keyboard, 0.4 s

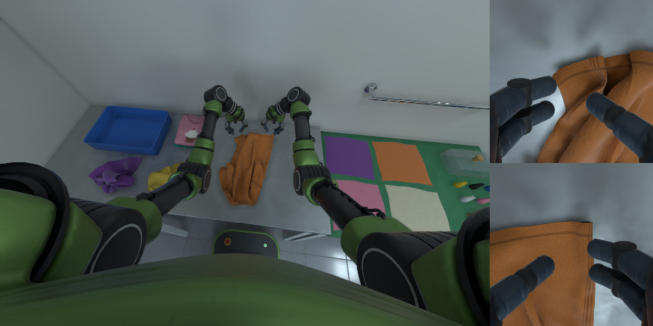R 140 709 570, -4 100 0, 98 4 -21, 27, tips 0 -23 145, 12 21 146, -12 22 146. L -43 706 565, 3 100 -1, 100 -3 6, 24, tips 0 21 145, 12 -21 146, -12 -21 146. Base. Head 5 62. Camera 784, 0 88 47, 100 0 0

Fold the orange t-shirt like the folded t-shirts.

R> a1 f24 s3 e1 l1 z3 L> d21 f20 w3 q14 j3 x1 thumb 0 0 -1 index 0 0 1 middle 0 0 1
